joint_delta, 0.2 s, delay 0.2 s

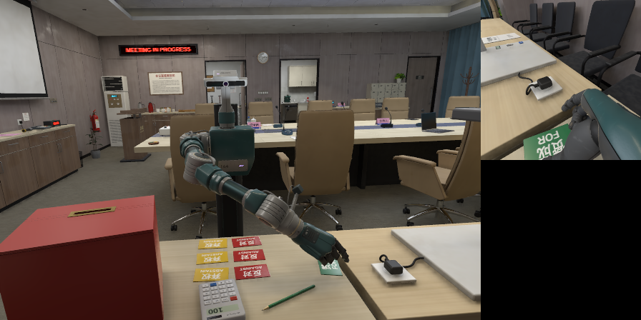R joints 87 -7 -107 40 -35 39 172, 625 273 54, -39 48 -79, 76 65 2, 56, tips 15 -2 124, 15 95 126, 6 44 74, -10 40 66, -22 39 60. Torso joints 550. Camera 1323 -25 511, -97 6 -23, 7 100 -3

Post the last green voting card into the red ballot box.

R455482512448502513448499t500500500i500500500m500500500r500500500l500500499
